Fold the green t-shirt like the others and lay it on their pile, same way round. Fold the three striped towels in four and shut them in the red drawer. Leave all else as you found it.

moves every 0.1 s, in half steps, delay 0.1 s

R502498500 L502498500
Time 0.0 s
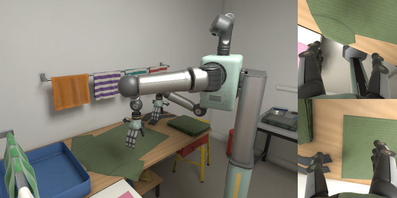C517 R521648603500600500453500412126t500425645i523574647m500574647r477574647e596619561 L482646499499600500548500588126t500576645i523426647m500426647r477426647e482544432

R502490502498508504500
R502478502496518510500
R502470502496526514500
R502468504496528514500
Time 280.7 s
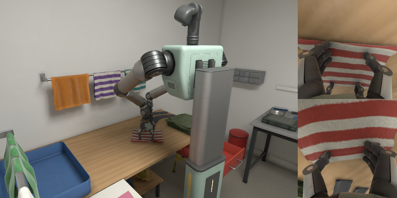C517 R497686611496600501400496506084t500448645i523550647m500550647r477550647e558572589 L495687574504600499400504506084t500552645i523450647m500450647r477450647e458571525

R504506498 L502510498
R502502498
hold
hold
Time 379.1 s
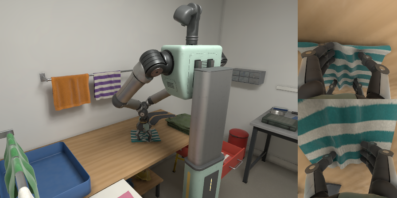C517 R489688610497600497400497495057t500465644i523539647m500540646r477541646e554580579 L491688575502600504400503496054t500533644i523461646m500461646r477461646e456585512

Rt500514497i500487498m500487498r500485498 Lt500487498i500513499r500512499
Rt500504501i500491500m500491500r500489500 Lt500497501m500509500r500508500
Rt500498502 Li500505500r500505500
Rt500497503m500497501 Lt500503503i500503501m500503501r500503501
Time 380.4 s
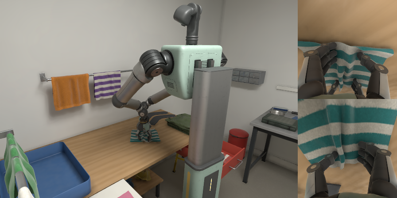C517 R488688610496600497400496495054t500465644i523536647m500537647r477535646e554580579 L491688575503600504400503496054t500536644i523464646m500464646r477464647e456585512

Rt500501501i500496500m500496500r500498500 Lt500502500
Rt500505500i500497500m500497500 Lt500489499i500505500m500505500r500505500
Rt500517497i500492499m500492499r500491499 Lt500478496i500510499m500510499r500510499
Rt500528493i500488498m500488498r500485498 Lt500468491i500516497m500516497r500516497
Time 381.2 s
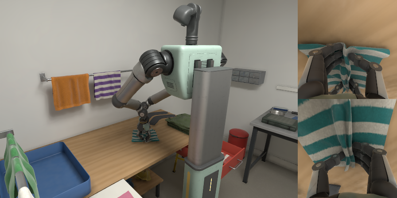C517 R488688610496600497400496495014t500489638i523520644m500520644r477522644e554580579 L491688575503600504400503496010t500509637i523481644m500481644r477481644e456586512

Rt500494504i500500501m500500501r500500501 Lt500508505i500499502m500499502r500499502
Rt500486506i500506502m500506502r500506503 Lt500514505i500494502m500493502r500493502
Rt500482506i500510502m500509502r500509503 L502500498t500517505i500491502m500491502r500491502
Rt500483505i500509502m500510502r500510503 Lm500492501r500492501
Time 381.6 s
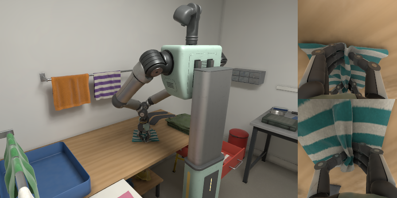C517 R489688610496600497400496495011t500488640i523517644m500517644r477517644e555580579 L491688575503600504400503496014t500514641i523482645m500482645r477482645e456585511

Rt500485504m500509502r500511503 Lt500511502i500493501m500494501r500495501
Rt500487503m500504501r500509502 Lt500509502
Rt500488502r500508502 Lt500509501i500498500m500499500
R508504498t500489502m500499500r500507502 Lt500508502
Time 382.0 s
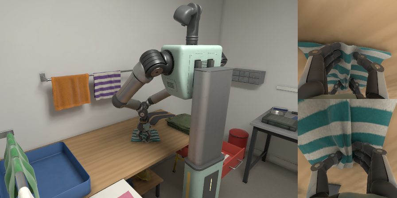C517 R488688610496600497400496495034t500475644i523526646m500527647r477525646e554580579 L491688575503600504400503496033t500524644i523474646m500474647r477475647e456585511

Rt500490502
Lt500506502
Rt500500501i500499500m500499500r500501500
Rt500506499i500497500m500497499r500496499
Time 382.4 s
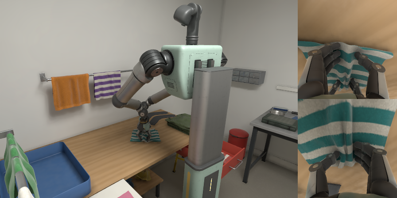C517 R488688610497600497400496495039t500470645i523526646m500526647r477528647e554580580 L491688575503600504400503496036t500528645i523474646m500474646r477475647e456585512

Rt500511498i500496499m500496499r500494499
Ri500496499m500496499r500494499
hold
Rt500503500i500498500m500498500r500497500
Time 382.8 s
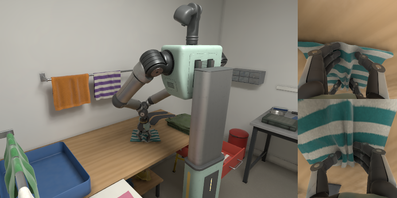C517 R489688610497600497400496495029t500477644i523523646m500523646r477524646e554580580 L491687575503600504400503496036t500528645i523474646m500474646r477475647e456585512

Rt500500501
Rt500499501i500500501
Rt500498501m500501501r500499501 L500500498m500499500r500499500
Rt500494501i500504501m500504501r500503501 L500494498498500500500
R506502496 L500492498496500500500t500507501i500497500m500496500r500496500
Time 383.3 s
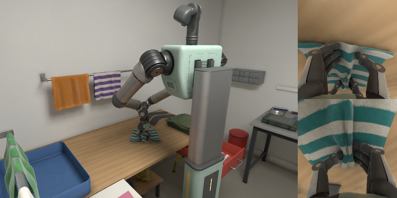C517 R488688610496600497400496495025t500479644i523521646m500522646r477522646e554580580 L491687575503600504400503496038t500530645i523474646m500474646r477474647e456585512

Rt500490501i500508500m500507500r500507501 L500492500t500507500i500493500m500493500r500493500
Rt500494501i500503500m500503500r500504501 Lt500501499i500497500m500497500r500497500
Rt500491501i500505500m500506500r500508501 L502498500t500501499i500495500m500495500r500495500
R508502496t500487501i500506500m500507500r500512501 Lt500503499i500494500m500494500r500493500
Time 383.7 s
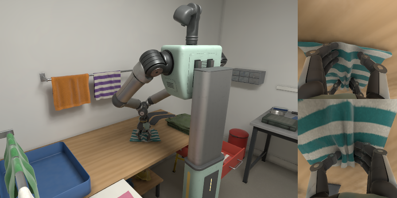C517 R488688610496600497400496495035t500474644i523527647m500527646r477524646e554580580 L491686575503600502400503496048t500535646i523469646m500469646r477469647e456585512

Rt500482501i500509500m500510500r500517501 Lt500507499i500491500m500491500r500490500
Rt500480500i500510500m500510500r500519500 Lt500507500
Rt500482500r500517500 Lt500505500i500495500m500495500
Rt500485500r500513500
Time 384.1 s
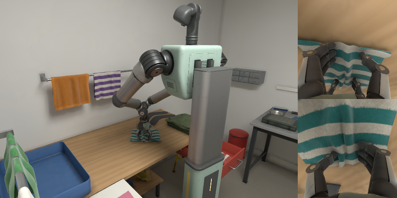C517 R488688610497600497400496495058t500461644i523536647m500536646r477539646e554580580 L491686575503600502400503496061t500540645i523461647m500461646r477461647e456585513

hold
Rt500488500i500505500m500504500r500508500 Lt500503500i500497500m500497500r500498500
Rm500504500r500505500 Lt500506500i500494500m500494500r500494500
Rr500503500 Lt500508500i500492500m500492500r500493500
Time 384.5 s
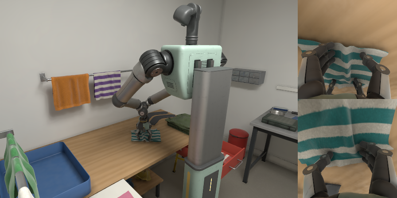C517 R488688610497600497400497495071t500451644i523540647m500540646r477549646e554580580 L491686575503600502400503496066t500543645i523459647m500459646r477459647e456585512

Rt500501501i500497500m500497500r500499500 Li500494500m500494500r500494500
Rt500513500i500492499m500493499r500493500
Rt500522499i500488499m500489499r500489500
Rt500520498i500492499 Lt500503500i500498500m500498500r500498500
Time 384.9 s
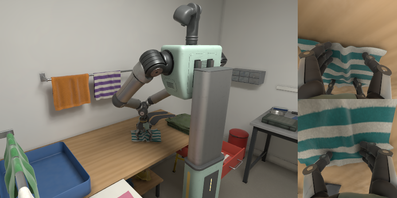C517 R489688610497600497400497495067t500453645i523538646m500538646r477547646e554580579 L491686575503600502400503496079t500549645i523452647m500452647r477453647e456585512

Rt500508500i500501501m500501501r500496501 Lt500503500i500497500m500497500r500497500
Rt500492501i500511501m500511501r500503500
Rt500486501i500514501m500514501r500505500
Rt500485501r500506500
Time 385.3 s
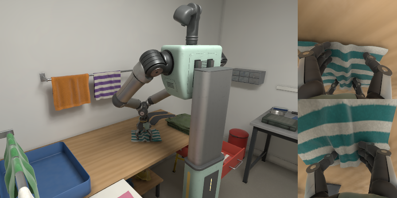C517 R488688610497600497400496495057t500463644i523538647m500538647r477543646e554580580 L491686575503600502400503496084t500551645i523450647m500450647r477450647e456585512

Rt500486500
Rt500488500r500503500
Rt500490500
Rt500491500i500502500m500503500r500504501
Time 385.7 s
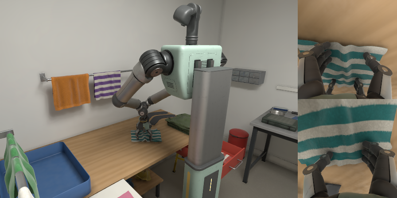C517 R488688610497600497400497495077t500451645i523546647m500546647r477547646e554580579 L491686575503600502400503496084t500552645i523450647m500450647r477450647e456585512

Rt500490500i500504500m500505500r500506501 L502500498
Rr500506501 L502504498
Rr500506500 L500508500
L502508500
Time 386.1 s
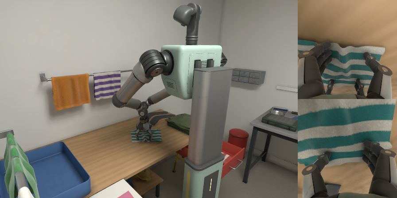C517 R488688610497600497400497495087t500446645i523549647m500550647r477550647e554580580 L491687575503600502400503496084t500552645i523450647m500450647r477450647e457585512

Rt500495499r500505499 L502506498
Rt500496499 L502506498
Rt500498500 L502506498500500498500
Rt500501500r500502500
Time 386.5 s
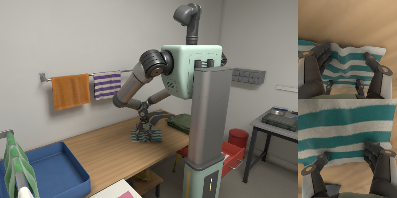C517 R489688610497600497400497495089t500444645i523550647m500550647r477554647e554580579 L491688575502600502400502496085t500552645i523450647m500450647r477450647e457585513

Rt500506501i500499500m500498500r500498500
Rt500510501i500497500m500496500r500496501
Rt500513501i500495500m500495500r500494501 L500500498
L500492498
Rt500508500r500496500 L504486498
Rt500504500i500499500 L512488500
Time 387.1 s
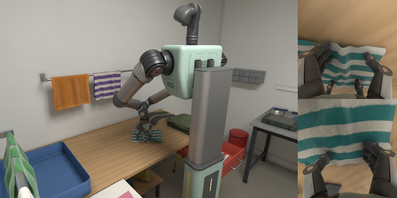C517 R489688610497600497400497495078t500451645i523546647m500546647r477551647e554580580 L491687575503600502400503496085t500552645i523450647m500450647r477450647e457585513

Rt500502500r500498500 L516494500
L520498502
Rt500501500 L516504502
L508510500
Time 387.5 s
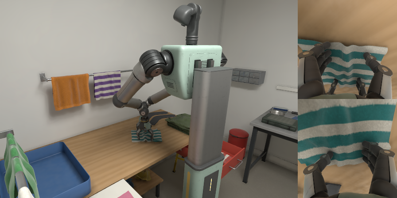C517 R489688610497600497400497495075t500453645i523545647m500546647r477550647e554580580 L494686575503600502400503496085t500552645i523450647m500450647r477450647e457586513

L504512498
L502510498
Rr500499500
Rt500500501 L500506498
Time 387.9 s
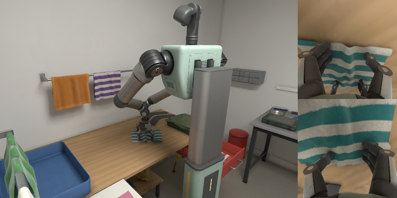C517 R489688610497600497400497495075t500453645i523545647m500546647r477550647e554580580 L495688575503600502400503496085t500553645i523450647m500450647r477450647e459586513

Rt500499500 Lt500499500
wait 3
Lt500496501i500503500m500503500r500503500
Lt500495501i500502500m500502500r500501500
Lt500486500i500507500m500507500r500506500
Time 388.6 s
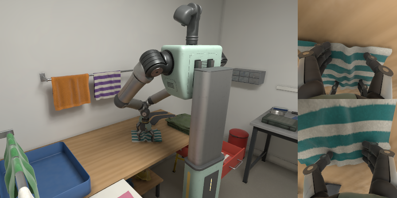C517 R489688610497600497400497495076t500452645i523545647m500546647r477549647e554580579 L494688575502600502400502495084t500552644i523451647m500451646r477451647e459586514

Lt500477499i500510500m500511500r500510500
Lt500468496i500515499m500515499r500515499
Lt500470495i500515499m500514499r500515499
Lt500473494i500517498m500517498r500517498
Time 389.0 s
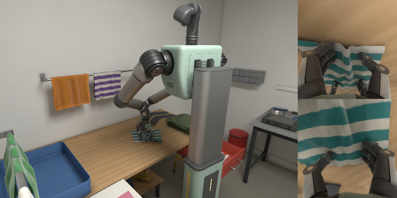C517 R489688610497600497400497495076t500452645i523545647m500545647r477549647e554580580 L494688575502600502400502496052t500532643i523462646m500463646r477462646e459586514

Ri500501500m500501500r500499500 Lt500485496i500514498m500514498r500514498
Rt500499500i500502500m500502500 Lt500496500i500510499m500510499r500510499
Rt500498500i500503500 Lt500517505i500495502m500494502r500495502
Rm500502500 Lt500522505i500488502m500486502r500487502
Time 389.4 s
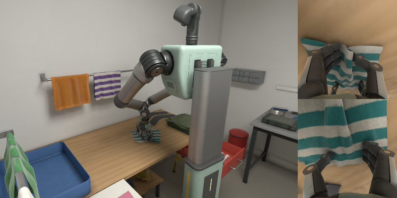C517 R489688610497600497400497495077t500452645i523546647m500546647r477549647e554580580 L495688575503600502400503496021t500515640i523477644m500477644r477476645e459586513

Rt500501500i500499500m500499500r500497500 Lt500513504i500493502m500492503r500493502
Rt500503500r500499500 Lt500514503i500495501m500492502r500493501
Rt500509500i500495500m500495500r500495500 Lt500516502i500496500m500496500r500496500
Rt500515500i500492500m500492500r500492500 Lt500518502i500495500m500494500
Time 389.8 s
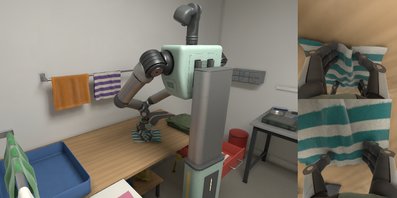C517 R489688610497600497400497495076t500453644i523546647m500546647r477548647e554580580 L495688575503600502400503496044t500528644i523468647m500466647r477466647e459586513

Rt500516499i500492500m500492500r500491500 Lt500518502
Rt500512499i500493499m500493499r500492500 Lt500515501m500499500
Rt500508499i500494499m500494499r500493499 Lt500501501i500503500m500504500r500503500
Rt500504500i500495500m500494500r500494500 Lt500492499m500504499r500504499
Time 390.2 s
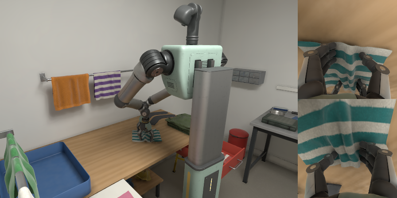C517 R489688610497600497400497495055t500466644i523538646m500538646r477541646e554580580 L495688575503600502400503496061t500541645i523464647m500462647r477463647e459586514

Rr500495500 Lt500479497i500509499m500509499r500509499
Rt500501500 Lt500470492i500514497m500513497r500514497
Rt500500501 Lt500469491i500516497m500515497r500515497
Rt500498501i500501500m500501500r500499500 Lt500478493i500514497m500514497r500514497
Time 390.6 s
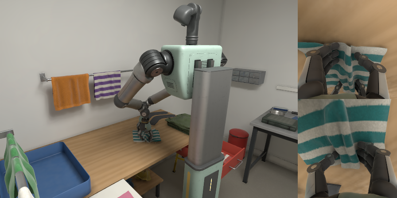C517 R488688610497600497400497495049t500467644i523534647m500534646r477537646e554580580 L494688575503600502400503496031t500521641i523474645m500473645r477474645e459586514

Rt500495501i500503500m500504500r500501500 Lt500492499i500509499m500509499r500508499
Rt500493501i500504500 Lt500502504i500504501m500504501r500503501
Rt500492501m500504500r500502501 Lt500506505i500501502r500500502
Rt500492501 Lt500507505i500499502m500499502
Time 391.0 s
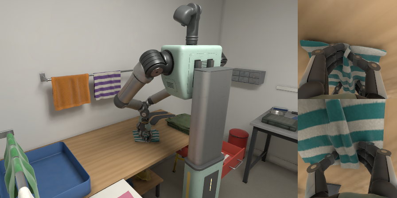C517 R488688610497600497400497495053t500465644i523536647m500536646r477537646e554580580 L494688575503600502400504496009t500510639i523484644m500483644r477483644e459586513

Rt500492501
Rt500493501 Lt500504502r500500501
Rt500501500i500497500m500497500r500497500 Lt500504502m500499501r500499501
Rt500507500 Lt500508502i500495501m500496501r500496501
Rt500517497i500492499m500492499r500492499 Lt500512502i500492501m500493501r500492501
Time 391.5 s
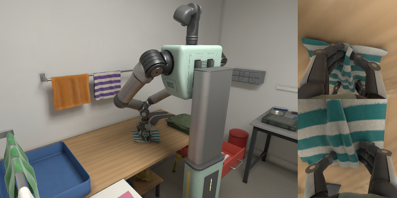C517 R489688610497600497400497495058t500461645i523537647m500537646r477537647e554580580 L494688575503600502400504496014t500514642i523484645m500482645r477483646e459586513

Rt500526494i500488498m500488498r500487498 Lt500513502i500490501m500492501r500491501
Ri500489498m500489498r500487498 Lt500513502i500491501m500492501r500493501
Rt500512497i500492499m500492499 Lt500513503i500493501m500494501
Rt500502501i500495500m500495500r500494500 Lt500512503i500495501
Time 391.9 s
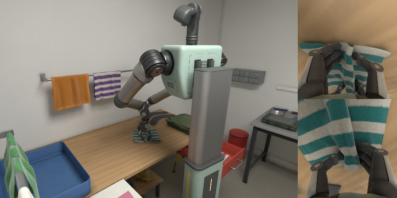C517 R489688610496600497400496495025t500483640i523525645m500526645r477526645e554580579 L495688575503600502400503496030t500522643i523475646m500475646r477475646e459586513

Rt500497503i500497501m500497501r500497501 Lt500511503r500499500
Rt500495503i500499501m500499501 Lt500511502i500501500
Lt500510502m500501500
Rt500497502m500500501r500499501
Rt500497502r500500501 Lt500506502
Rt500497502 Lt500498500i500502499m500502499r500502499
Ri500500501 Lt500493499i500504499m500504499r500504499
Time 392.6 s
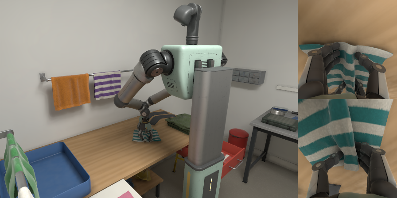C517 R489688610496600497400496495025t500480643i523522646m500523646r477523646e554580580 L495688575503600502400503496038t500529644i523473647m500473647r477474647e459586513

Rt500497501 Lt500488497i500506499m500507499r500507499
Rt500496501 Lt500481494i500510498m500510498r500510498
R508504498t500497501i500498500m500499500r500499501 L504506498t500476490i500513496m500514496r500514496
Rt500501500r500501500 Lt500481493i500512497
